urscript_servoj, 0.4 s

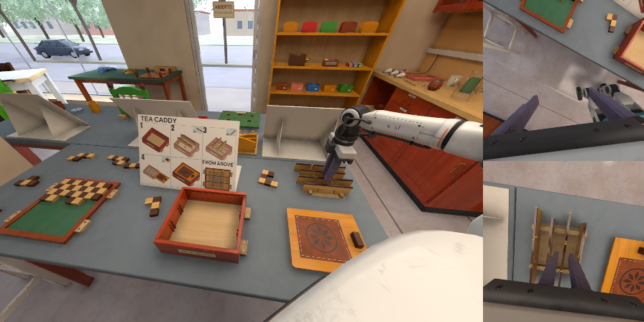R joints 88 85 -99 85 -89 80 -55, 389 -575 68, 0 -1 -100, -81 59 0, 25. L joints -6 124 19 107 126 -90 24, 366 385 316, 0 0 -100, 0 -100 0, 128. Torso joints 361. Base. Head -29 40. Camera 145 -41 540, 67 -37 -64, -48 -88 0
servoj([1.5402, 1.4905, -1.7234, 1.4750, -1.5610, 1.3881, -0.9591]) # right
rq_move(204) # right
servoj([-0.0966, 2.1681, 0.3277, 1.8652, 2.1968, -1.5747, 0.4259]) # left
rq_move(0) # left
set_torso([0.361])
set_base([0.000, 0.000, 0.0000])
set_head([-0.4994, 0.6976])

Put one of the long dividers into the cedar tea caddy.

servoj([1.4827, 1.4747, -1.7482, 1.4553, -1.5456, 1.3028, -0.9658]) # right
set_base([0.000, 0.000, -0.0001])
